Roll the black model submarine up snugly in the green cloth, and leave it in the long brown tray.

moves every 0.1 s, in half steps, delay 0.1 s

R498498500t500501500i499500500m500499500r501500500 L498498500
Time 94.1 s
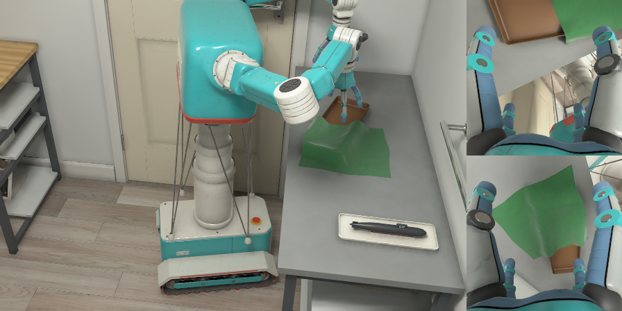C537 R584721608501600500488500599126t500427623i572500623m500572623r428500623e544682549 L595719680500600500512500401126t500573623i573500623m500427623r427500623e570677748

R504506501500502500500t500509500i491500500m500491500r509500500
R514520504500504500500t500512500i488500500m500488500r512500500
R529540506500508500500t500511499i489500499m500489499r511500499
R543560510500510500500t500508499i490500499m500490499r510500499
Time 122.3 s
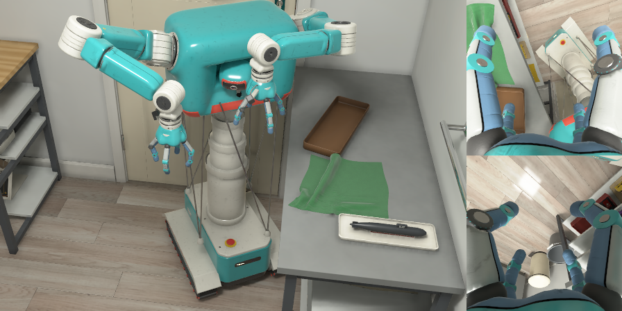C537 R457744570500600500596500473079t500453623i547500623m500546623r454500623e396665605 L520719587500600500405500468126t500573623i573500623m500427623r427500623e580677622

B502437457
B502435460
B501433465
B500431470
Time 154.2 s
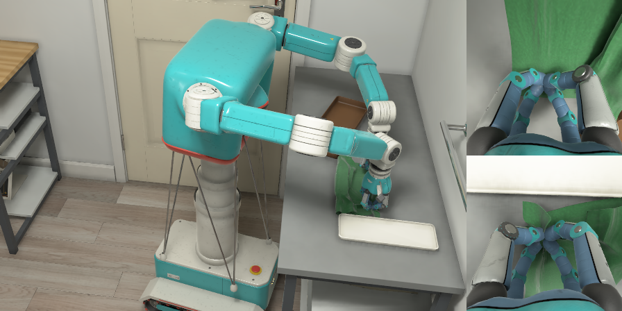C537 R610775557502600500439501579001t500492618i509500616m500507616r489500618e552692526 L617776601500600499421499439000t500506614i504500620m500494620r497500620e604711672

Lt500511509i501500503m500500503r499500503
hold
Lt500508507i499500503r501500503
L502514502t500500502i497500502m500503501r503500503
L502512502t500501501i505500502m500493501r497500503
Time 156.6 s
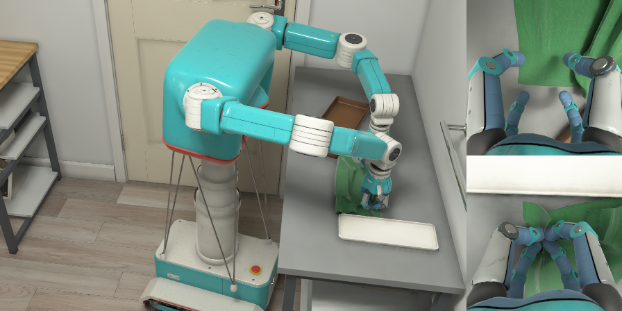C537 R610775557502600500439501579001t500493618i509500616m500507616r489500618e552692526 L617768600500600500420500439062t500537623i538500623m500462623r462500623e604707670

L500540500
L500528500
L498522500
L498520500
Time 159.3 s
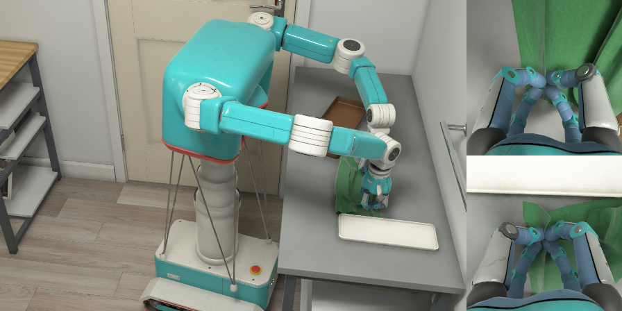C537 R610775557502600500439501579001t500493618i509500616m500507616r489500619e552692526 L616777598499600499420499440006t500511616i506500614m500492615r492500614e603712669

hold
Lt500479485i474500479m500528476r527500478
hold
hold
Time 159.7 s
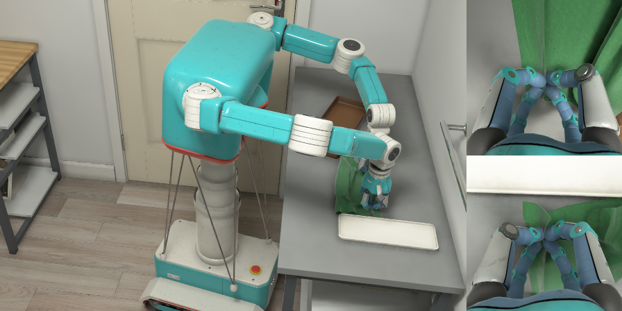C537 R610775557502600500439501579001t500493618i509500616m500507616r489500619e552692526 L616776598499600499420499440005t500511617i506500614m500492616r492500615e603712669

Lt500478485
Li474500478
hold
Lt500478484
Lm500529475r528500477
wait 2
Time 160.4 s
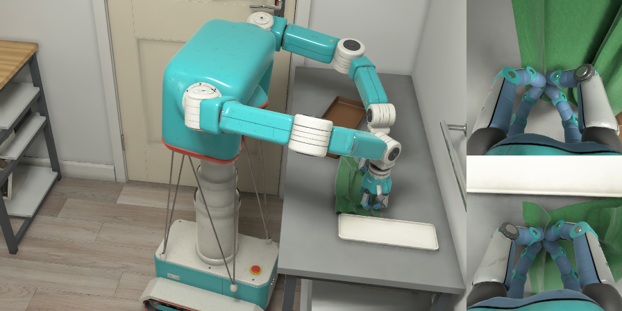C537 R610775557502600500439501579001t500493618i509500616m500507616r489500619e552692526 L616776598499600499420499440005t500511617i506500615m500492616r492500615e603712669

Li473500477r528500476
Lm500529474
hold
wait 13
R490498501 L503514510504498499500
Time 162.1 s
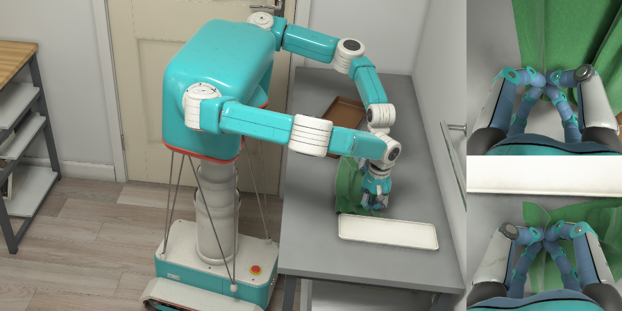C537 R610775557502600500439501579001t500493618i509500616m500507616r489500619e552692526 L616776598499600499420499440005t500511617i506500615m500492616r492500615e603712669

R479482503499500504500 L492496511
R467460504499500504500i469500473m500471473 L476468513506498499500t500477483
R453440506 L460440511i472500476m500530473r529500475
R438436508500500502500 L444434510t500477482i472500475m500530472r529500474
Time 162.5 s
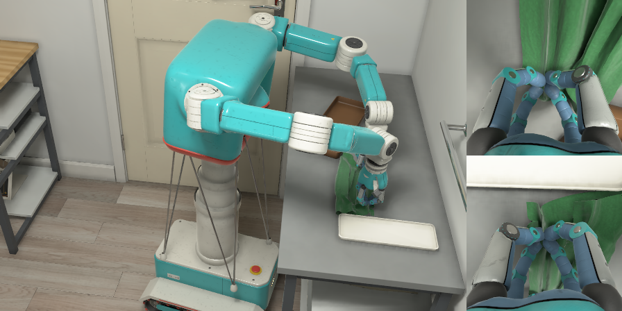C537 R604768559500600500439500579000t500493618i509500617m500507616r489500619e548685522 L611770600500600501421500439004t500509618i506500615m500492617r492500616e604707671

R430448510t500523480 L434448513i471500474
R422474511i469500472r534500467 L427476516m500531471r530500473
R418502511 L423500516t500477481
R424522510 L427522514r530500472
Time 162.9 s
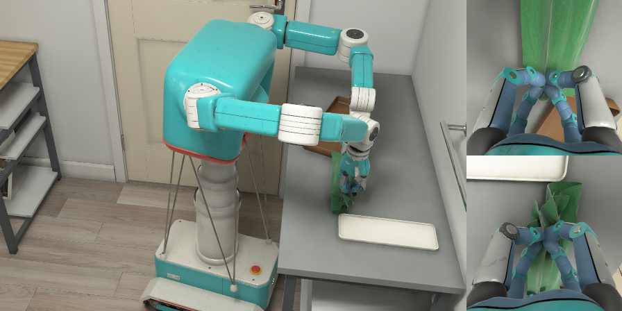C537 R588763561500600500439500579000t500493618i509500617m500507616r489500619e541678517 L596765602500600501421501439004t500509619i506500616m500492617r492500617e605704673

R438532508 L442532510t500476481i470500473
R455536504 L458534508m500531470
R472532500 L473530506
R486518500 L487518504t500476480i470500472m500532469r531500471
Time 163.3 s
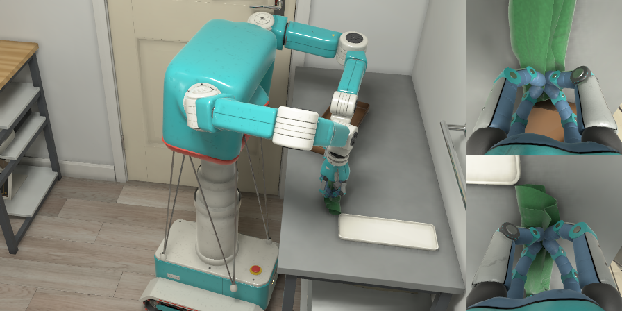C537 R579769563500600500439500579000t500493618i509500617m500507616r489500619e540679514 L587771603500600501421501439004t500509619i506500616m500492618r492500617e604707672

L497512504
L502510502502500500500
hold
hold
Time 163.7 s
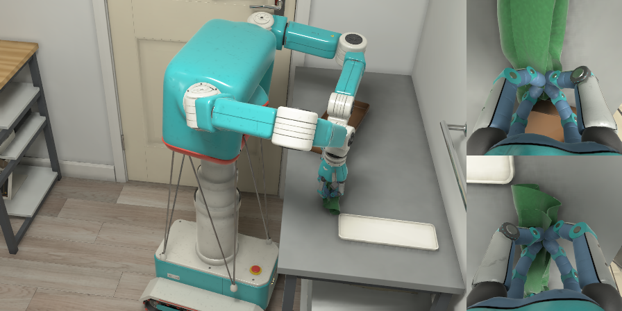C537 R579770563501600500439500579000t500493618i509500617m500507616r489500619e540679514 L586771603501600501421501439004t500509619i506500616m500492618r493500617e604708672

hold
hold
Lr531500470
hold
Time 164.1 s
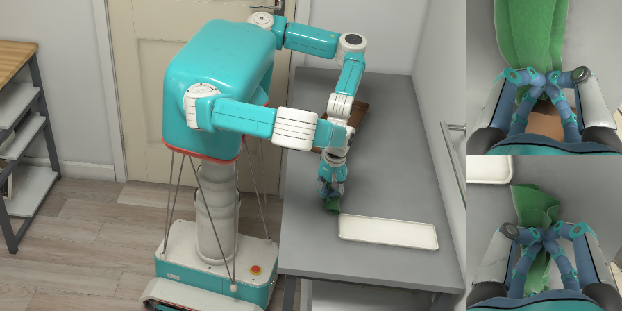C537 R578770563500600500439500579000t500493618i509500617m500507616r489500619e540679514 L586772604501600501421501439004t500509619i506500616m500492618r492500617e604708672

hold
hold
hold
hold
L506504503
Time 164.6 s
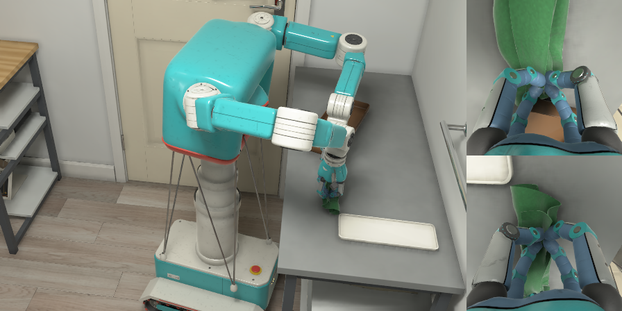C537 R578770563500600500439500579000t500493618i509500617m500507616r489500619e540680514 L586772604501600501421501439004t500509619i506500616m500491619r492500618e604708672

Lm500533467
Lr531500469
hold
hold
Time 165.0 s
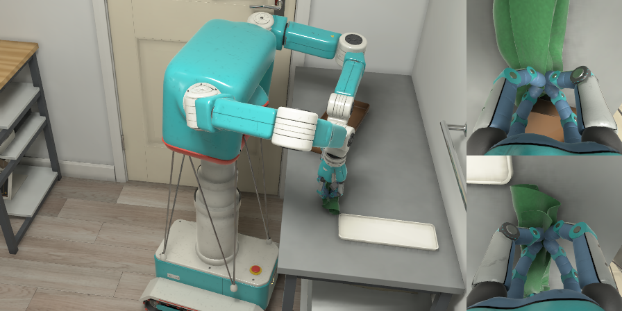C537 R578770563500600500439500579000t500493618i509500617m500507616r489500619e540680514 L586772604501600501421501439004t500509619i506500616m500491619r493500618e604708672

hold
Lt500476480
hold
R497504495t500521483i471500476m500473476r532500471 L502502502t500478483i472500476m500531471r529500473
R490496497t500503496i489500493m500491493r514500489 L494496503t500495496i490500494m500513490r511500491
R484492498t500475505i521500506m500523506r482500504 L488492502t500524505i523500507m500480504r478500505
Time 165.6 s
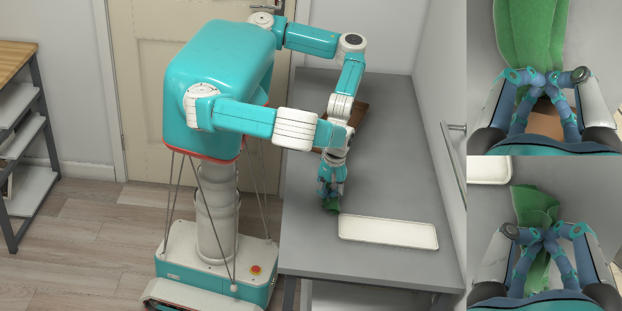C537 R578770563500600500439500579000t500493618i509500617m500507617r489500619e540679514 L586772604500600501421501439004t500509619i506500616m500491619r493500618e604708672

R478492499t500464505i538500506m500540506r464500504e492490497 L482492501t500536504i541500507m500462504r460500505
R475494503t500460504i540500506m500543506r460500504e492488497 L476496501t500537503i545500506m500458503r458500504
R475498505t500469499i525500501m500526501r475500501e493492495 L474500498t500520500i534500501m500474501r474500501
R477504503t500481498i510500500m500510500r490500500e495496495 L476506497t500507500i525500498m500490500r490500500
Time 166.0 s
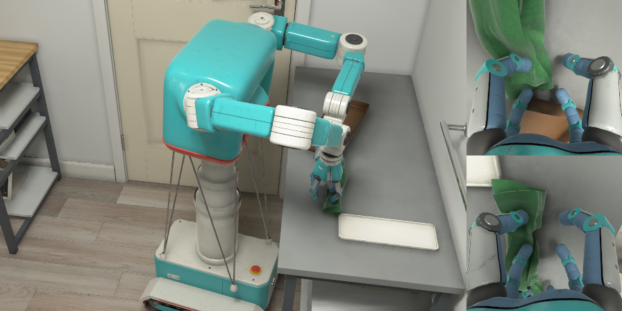C537 R574769563500600500439500579064t500460623i538500624m500538623r461500624e538677513 L582771604500600502421501439066t500541624i535500623m500462624r462500624e604707671

R477510503502500500500t500498500r498500500 L476510499t500501500i518500498r498500500
R475512505t500506501i495500500m500496500r504500500 L478512501i513500498
R473514504t500513501i487500499m500487499r512500499 L478512499i507500499
R473512504t500516500i479500497m500479497r521500497 L472510500i503500500
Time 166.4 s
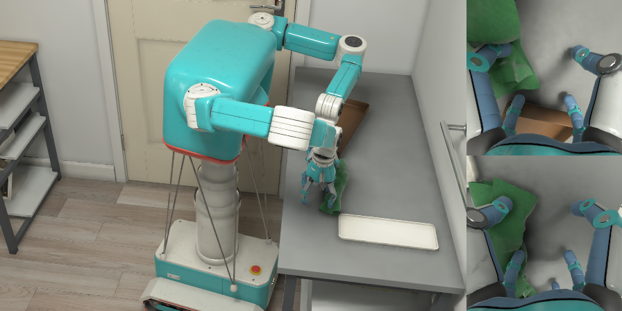C537 R569772564500600500439500579083t500449623i545500623m500546623r454500623e537678512 L577773604501600502421501439083t500548623i557500621m500452623r452500623e603709669

R467508506t500514499i482500497m500482497r519500497 L461504505i500500501
R463494505t500501500i507500501m500506501r494500501 L455492506i497500501
R469472504t500491501i518500502m500517502r483500502 L461472505i492500501
R480450499t500490501 L478450499i491500501
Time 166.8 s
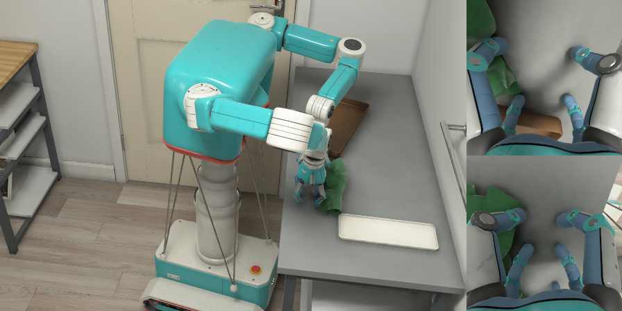C537 R562772564500600500439499579060t500461623i534500623m500535622r465500623e535677511 L569773604500600502421501439083t500548623i557500622m500452623r452500623e602709667

R492432487t500494500 L500434488i492500501
R501432464 L524434469
R505454438e440478469 L548456442
R507476420e438492467 L563480426
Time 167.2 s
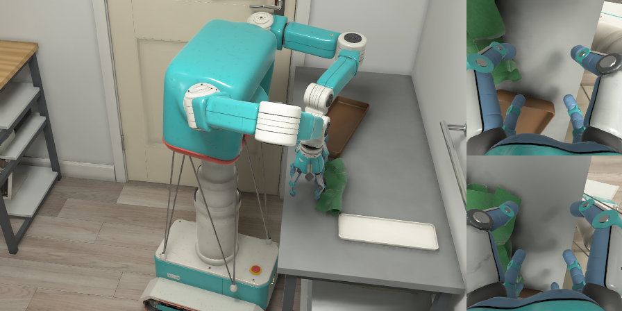C537 R561759559500600500439500579081t500453623i547500623m500547623r453500623e524670506 L571760599500600502421501439083t500548623i549500623m500452623r452500623e601702663

R508486414 L567490423
R505488424 L560492432
R502490442 L545492450
R501494466 L526496469
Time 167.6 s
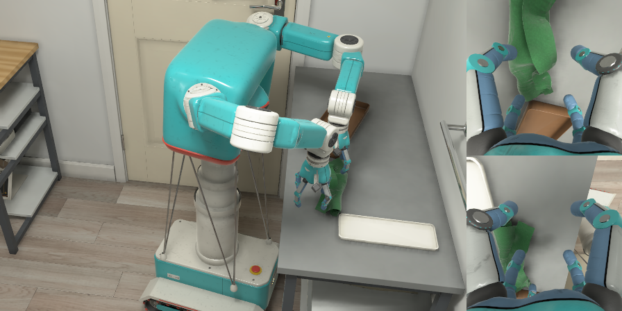C537 R562757544499600501439499579081t500452623i547500623m500547623r453500623e514671500 L583759585500600502421501439083t500548623i548500623m500452623r452500623e597702656

R500496486 L512498488
hold
hold
hold
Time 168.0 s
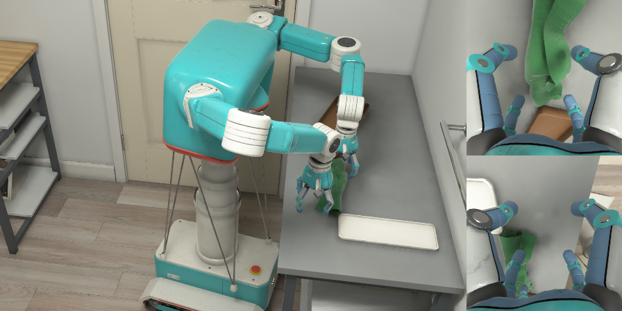C537 R562756539499600501439499579081t500452623i547500623m500547623r453500623e511671499 L587759581500600502421501439083t500548623i548500623m500452623r452500623e595701653

hold
hold
L498496500
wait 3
L501496522
L506496547
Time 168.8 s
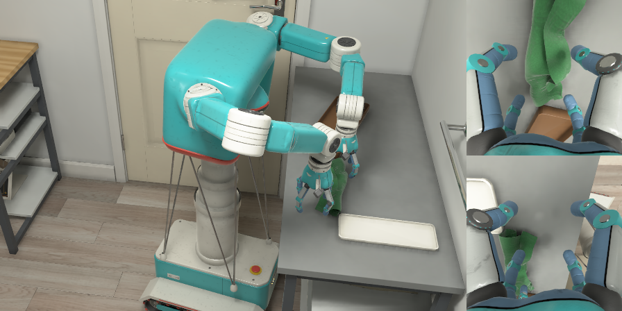C537 R562756539499600500439499579081t500452623i547500623m500547623r453500623e511671499 L587758583500600502421501439083t500548623i548500623m500452623r452500623e596701654

L512496570
L515494581
L512494570
L507496549
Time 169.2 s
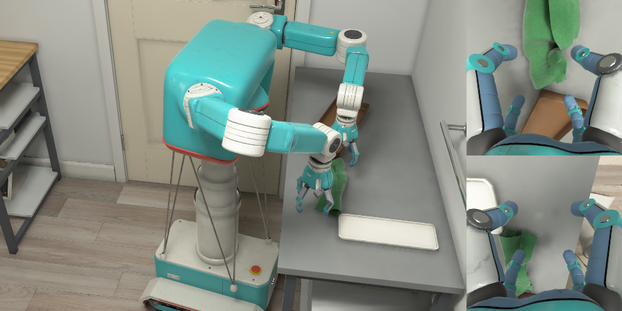C537 R562756539499600500439499579081t500452623i547500623m500547623r453500623e511671499 L590758598500600501421501439083t500548623i548500623m500452623r452500623e603701669

L503496525
L501496508
hold
hold
L488498482t500497500i495500500m500504500r505500500
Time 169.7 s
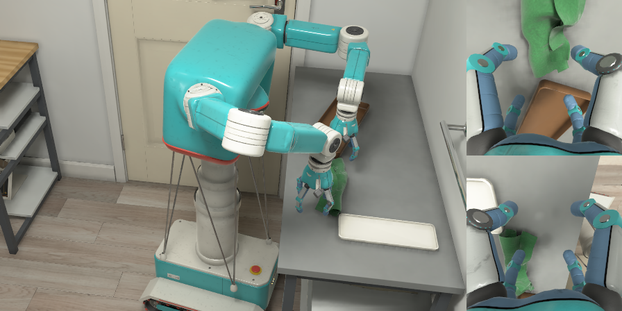C537 R562756539499600500439499579081t500452623i547500623m500547623r453500623e511671499 L591758601500600502421501439083t500548623i548500623m500452623r452500623e604700672

L479500459
L470502437t500496500i495500500m500505500r505500500
L467502429t500499500i498500500m500502500r501500500
L469510435t500491499i487500498m500513498r513500498
